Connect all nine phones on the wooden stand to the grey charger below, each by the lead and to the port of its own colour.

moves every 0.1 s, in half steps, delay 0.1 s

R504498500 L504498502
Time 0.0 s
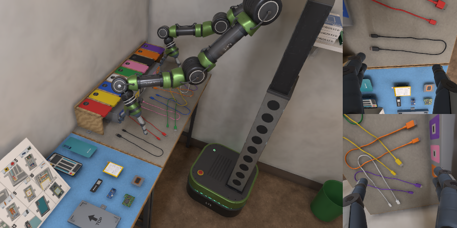C543 R521732615500600500414500551126t500425646i512574647m488574647e588650614 L474732475500600500586500449126t500575645i512426647m488426647e543660499

hold
hold
hold
L502496500
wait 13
R502498502500500504500t500501500i500499500m500499500 L504498504500502502500t500499500i500501500m500501500
R495494507502496516500t500509500i500491500m500491500 L508494513499508512500t500491500i500509500m500509500
R487492512503492530500t500512500i500488500m500488500 L511488525501516524500t500488500i500512500m500512500
R482488516505486540500t500511500i500489500m500489500 L512482537502526532500t500489500i500511500m500511500
R482486520505482546500t500510499i500490499m500490499 L509478545502534532500t500489500i500511500m500511500
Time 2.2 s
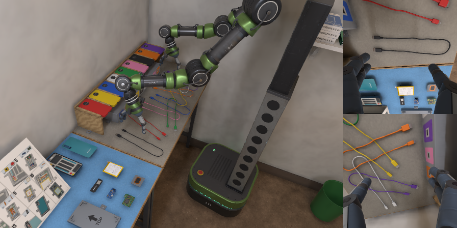C543 R518731617487599501413488547109t500436646i512562647m488562647e594656613 L474731478490600501582508443109t500564646i512438647m488438647e551666501

R482484522507478545500t500511500i500489500m500489500 L508476549501538528500t500489500i500511500m500511500
R487484524509474543500t500511500i500489500m500489500 L510478551501540524500t500489500i500511500m500511500
R493482523510472539500t500512500i500488500m500488500 L523476560502542518500t500489500i500511500m500511500
R502482522510468537500t500511497i500489496m500489496 L540474566501546512500t500489497i500511496m500511496
R519480522512464531500t500511492i500489491m500489491 L548472569501546508500t500489493i500511492m500511492
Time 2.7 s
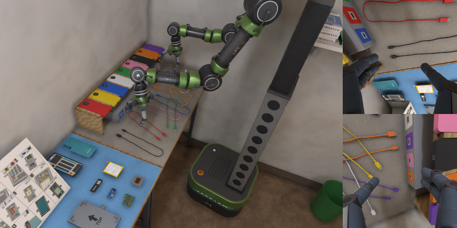C543 R514728621458591501413460530075t500453645i512545646m488545646e608666612 L477726489476597507560521422076t500547645i512454646m488454646e567673506

R537478522515460526500t500513486i500487485m500487485 L548472565501548506500t500488487i500513486m500513486
R549476523516458520500t500512487i500488488m500488488 L545474559499548506500t500488486i500512487m500512487
R557478522518458516500t500511491i500489492m500489492 L543476556499548506500t500489490i500511491m500511491
R561478519517456512500t500510496i500490497m500490497 L542478552497546506500t500489495i500510496m500510496
R563478519519456510500t500509499i500490499m500490499 L542478550497546506500t500490498i500511499m500511499
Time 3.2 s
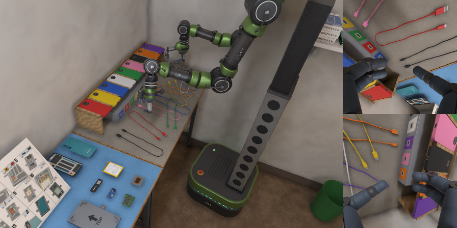C543 R523723626446584496416446499039t500471630i512527631m488527631e623673611 L486721502475596515529522407039t500529630i512473631m488473631e580677509

R567478519521456508500t500504500i500499500m500499500 L546480547495546507500t500494500i500504500m500504500
R569478518521456506500t500507497i500495498m500495498 L549480545494548505500t500494498i500504499m500504499
R570480518523456505500t500504500i500497500m500497500 L553480540493548505500t500497500i500503500m500503500
R570480518523456503500t500505500i500495500m500495500 L555480538492548503500t500499500i500501500m500501500
R571482520524456501500t500501500i500500501m500500501 L554482534490546503500t500491496i500507498m500507498
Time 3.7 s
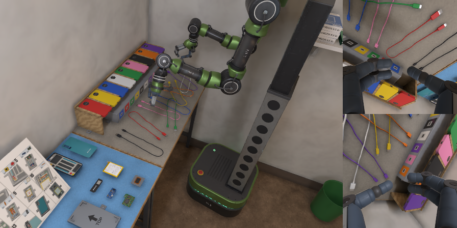C543 R536719629444582491425445465023t500480629i512520630m488520630e638677609 L496717511478596518496518402024t500521629i512480630m488480630e593679510

R573482520526456499500t500510495i500493497m500493497 L556482532490546501500t500498500i500503500m500503500
R577482521526458497500t500501500i500498500m500498500 L557484528488546501500t500495498i500504499m500504499
R581482521525458493500t500505498i500496498m500495498 L559484525488546499500t500489494i500509496m500509496
R583484521525458491500t500496503i500501502m500501502 L563484521488546499500t500498500i500502500m500502500
R587484520527460487500i500501501m500501501 L564486517486546500500t500504504i500498502m500498502
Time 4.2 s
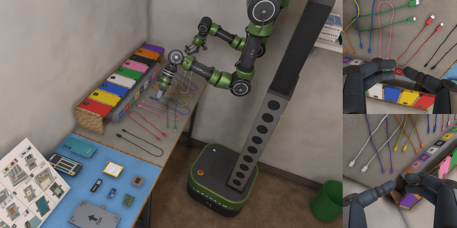C543 R552715634449585489439455434014t500485627i512516629m488515629e651679606 L507714517483597517464510407005t500510624i512488627m488488627e605679508

R591486522526460485500 L566486513486544500500t500508505i500495503m500495503
R593484522526462483500 L569488508484544498500
R599486521526462479500 L569488506483544496500
R601486521526464477500 L571488502483544496500
R607488520523464473500 L574490496481544496500
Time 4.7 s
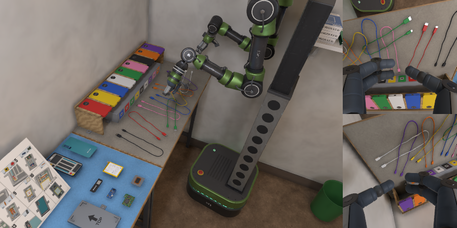C543 R571713638463593493456476413018t500482630i512517630m488517630e664679602 L521712519489599510437501423018t500518629i512483630m488483630e619677504

R611490518523466471500 L572490494483542496500
R616490515521468469500 L553494492487530495500
R618490513520470467500 L530496495
R614492511516472468500
R604494508515476468500
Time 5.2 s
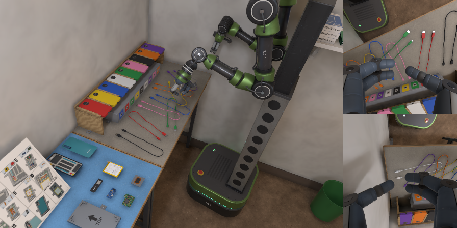C543 R595711642484599501475497403018t500482629i512517630m488517630e678676597 L531710518493600504423497436018t500518629i512483630m488483630e628674500

R573496506509484477500
hold
Rt500494501
Rt500493501
Rt500491501
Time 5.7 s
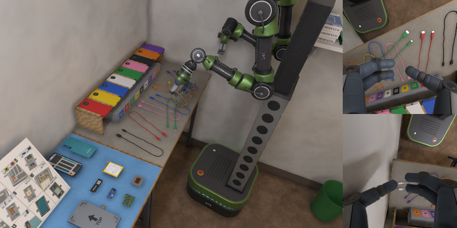C543 R603710641496600506485505401013t500487628i512517630m488517630e684674595 L530711517493600504423497436018t500518629i512483630m488483630e628674499

Rt500490501
Rt500488501
Rt500487502 L507496505
Rt500487502 L509496507
Rt500486502 L511494511
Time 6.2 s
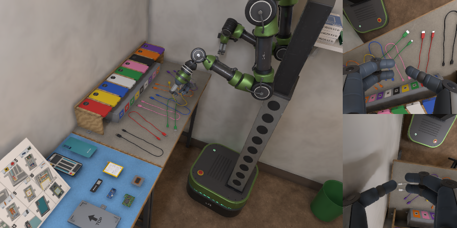C543 R603711641496600506486506401014t500486628i512517630m488517630e684674596 L530711517493600504423497436018t500518629i512483630m488483630e628674499

Rt500486502
Rt500486502
Rt500486502 L509496505
hold
Rt500486501
Rt500486501
R509494505t500486501
R497494472t500486501
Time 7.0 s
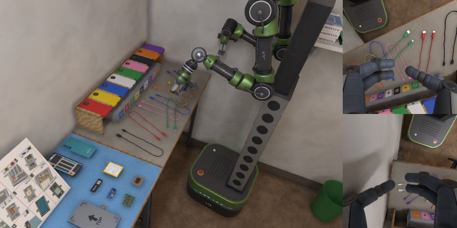C543 R603711640497600506486506401017t500482630i512517630m488517630e684674596 L531710518493600504423497436018t500518629i512483630m488483630e628674499

R483494440
R471496419
R467500419t500506499
R475500442t500511499
R486500467t500511499
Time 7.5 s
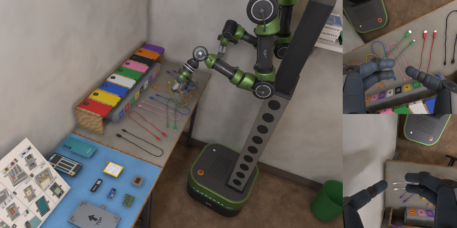C543 R600711629494600505482504402027t500473630i512517630m488517630e683675603 L532710519493600503423497437018t500518629i512483630m488483630e628674499

hold
hold
hold
hold
L502498502
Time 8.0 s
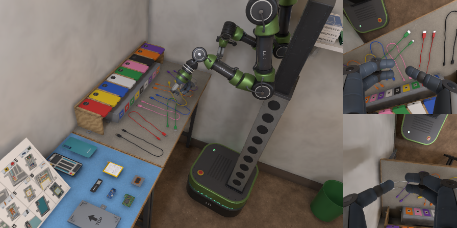C543 R598711626494600504482503402019t500481629i512517630m488517630e682675604 L532710518493600504423497436018t500518629i512483630m488483630e628674499

B500501501
B499508503
B499519507
R497498494 B498531511
B497541515
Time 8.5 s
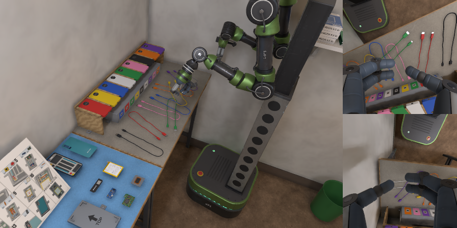C543 R595711622494600503483502401019t500481629i512517630m488517630e677675598 L530710513493600503424496435018t500518629i512483630m488483630e626674492

B496549517
B495555520
B495558521
B494559522
B495559522
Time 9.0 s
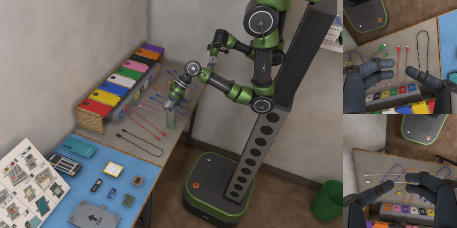C543 R577711591494600504491503400019t500481629i512517630m488517630e661675573 L520710478493600503429497430018t500518629i512483630m488483630e617674464

B495556521
B496551519
B496545517
B497536514
B498526509
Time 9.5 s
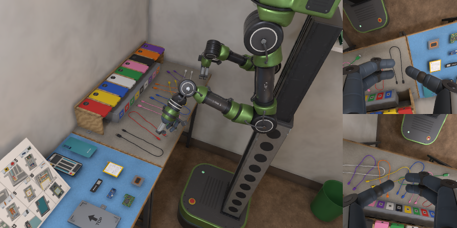C543 R562710559494600504498503400019t500481629i512517630m488517630e648675550 L514710442493600503434497425018t500518629i512483630m488483630e612674438

B499515505
hold
hold
hold
hold
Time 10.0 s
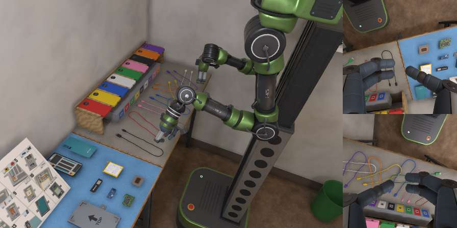C543 R560711555493600503499503400019t500481629i512517630m488517630e647675546 L513710437493600502435497424018t500518629i512483630m488483630e612674434

hold
hold
hold
hold
hold
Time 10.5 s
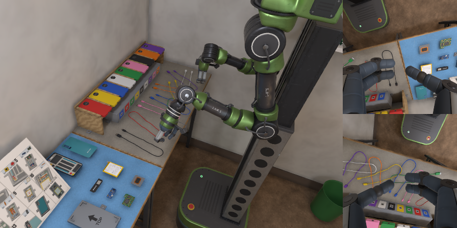C543 R560710554493600503499503400019t500481629i512517630m488517630e647675546 L513710436493600502435497424018t500518629i512483630m488483630e611674434

hold
R502502502 L502502502
R500512500e500514500 L500512500e500514500
R500530498e500530500 L500530498e500530500
R500548498e500546500 L500548498e500546500
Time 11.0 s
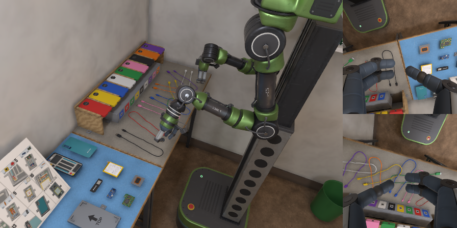C543 R560712555493600503499503400019t500481629i512517630m488517630e647677546 L513711437493600502435497424018t500518629i512483630m488483630e611676434

R502562498e502552500 L502562498e502552500
R502562500e502554500 L502562500e502554500
R502560500e502554500 L502560500e502554500
R500556500e500554500 L502556500e500554500
R500554500e500554500 L502554500e500554500
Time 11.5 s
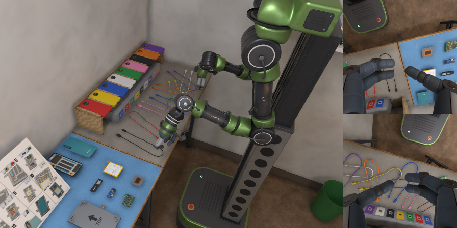C543 R560724554493600503499503400019t500481629i512517630m488517630e647688546 L513723437493600502435497424018t500518629i512483630m488483630e612687434

R500546500e498554500 L502548500e498554500
R502534500e496550500 L502534500e496550500
hold
R502506500
L500500500
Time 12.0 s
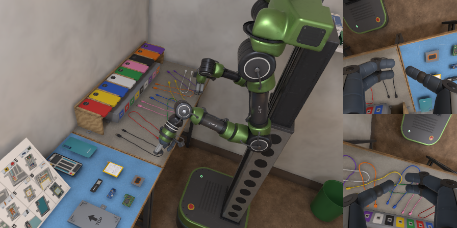C543 R560731554493600503499503400019t500481629i512517630m488517630e647697546 L513731437493600502435497424018t500518629i512483630m488483630e612695434

hold
hold
R505500518 L501502510500484500500
R510502537 L501504520500468502500
R516502559 L502506530500456504500
R520502571 L502506532502454506500
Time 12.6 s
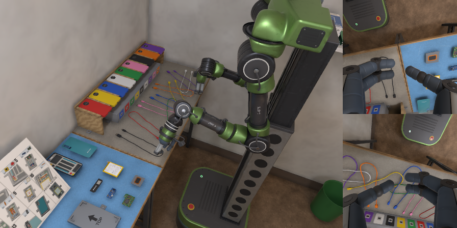C543 R561732558494600503499503400019t500481629i512517630m488517630e648696544 L513731439492600502443497418018t500518629i512483630m488483630e609696432

R522502573 L504508536503454510500
R520502567 L502508538503454514500
R513500545 L504508540505454516500
R507500524 L504508540509456519500
L504508538513458521500
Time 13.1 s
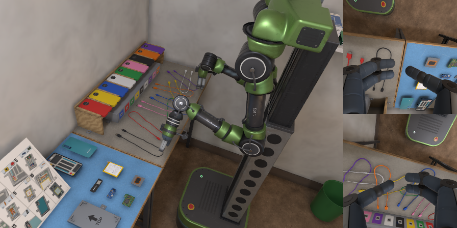C543 R564732571494600503499503400019t500481629i512517630m488517630e651695537 L513733446483599500473495404018t500518629i512483630m488483630e604697429

R502500502 L504510538517460523500
L504510538519460523500
L506510538521462521500
L504508536525462520500
L504508534527462518500
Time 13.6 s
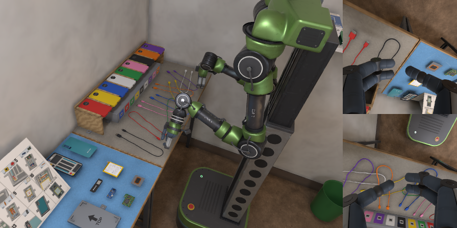C543 R564732571493600503499503400019t500481629i512517630m488517630e651695537 L514735454467594504502505400018t500518629i512483630m488483630e604697425

L502508530529462514500
L502508530529464512500
L502506528529464510500
L502506526530462508500
L503506524532462506500
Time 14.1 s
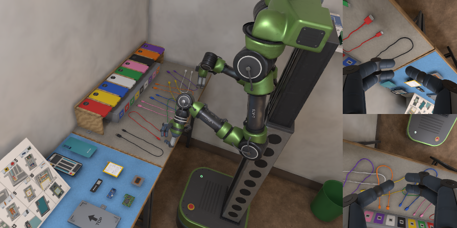C543 R564732571493600503499503400019t500481629i512517630m488517630e651695537 L514736461456589512526526407018t500518629i512483630m488483630e605696424

L503506522532462504500
L503506522530462502500
L503506520530460500500
L503506520530460498500
L503504520528460496500
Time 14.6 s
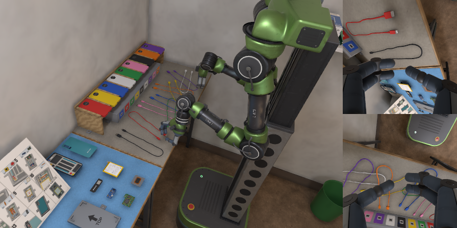C543 R564732571493600503499503400019t500481629i512517630m488517630e651695537 L514738466449584518549545426018t500518629i512483630m488483630e606696425

L501504520528460494500
L501504520527460492500
L501504520527460492500
L501504520527460490500
L501504520527460490500
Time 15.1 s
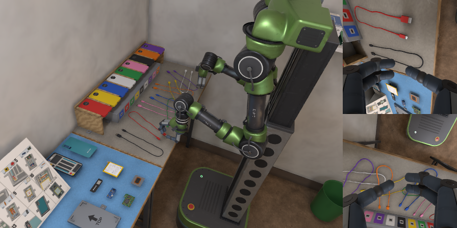C543 R564732571493600503499503400019t500481629i512517630m488517630e651695537 L514739470448583519570554453018t500518629i512483630m488483630e605697427

L501506520525460487500
L501506520525460485500
L501506520523460485500
L501504520523460483500
L501504522521460483500
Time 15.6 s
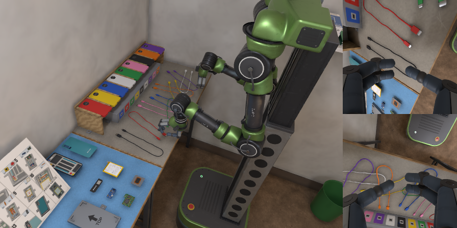C543 R564732571493600503499503400019t500481629i512517630m488517630e651695537 L514740475450585519584553485018t500518629i512483630m488483630e603697429

L501504522519460481500
L501506524519460479500
L501506524517462477500
L500506526516462475500
L500508526514462473500
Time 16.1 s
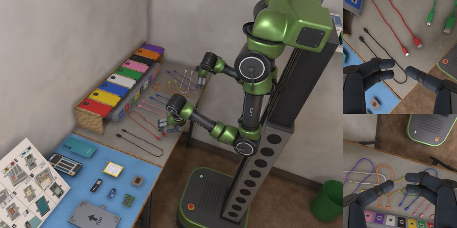C543 R564732571493600503499503400019t500481629i512517630m488517630e651695537 L514741479457589517590540517018t500518629i512483630m488483630e598699432

L498510528510462471500
L498512528508462470500
L498514528506462468500
L500518530502464468500
L498520530498466466500
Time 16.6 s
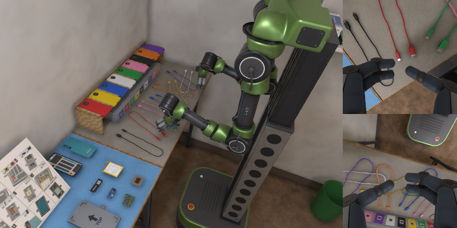C543 R564732571493600503499503400019t500481629i512517630m488517630e651695537 L514744485473595513588519543018t500518629i512483630m488483630e590700435

L498524530494466466500
L498528528492468465500
L498536526490468465500
L499538522488470467500
L499528514489478477500
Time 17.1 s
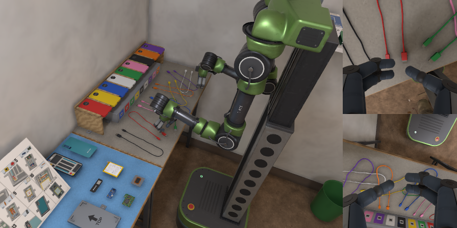C543 R564732571493600503499503400019t500481629i512517630m488517630e651695537 L514750491495600504578501563018t500518629i512483630m488483630e579700441

L502514508495488488500
hold
hold
L502500498
hold
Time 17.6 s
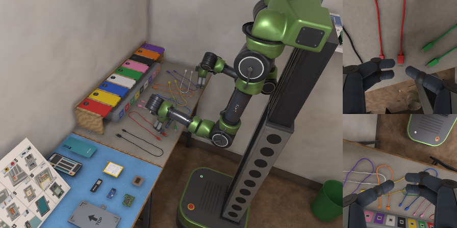C543 R564732571493600503499503400019t500481629i512517630m488517630e651695537 L514753492503600500573498569018t500518629i512483630m488483630e577700442

hold
hold
L500500496
L498500492
L498502492
L498500494
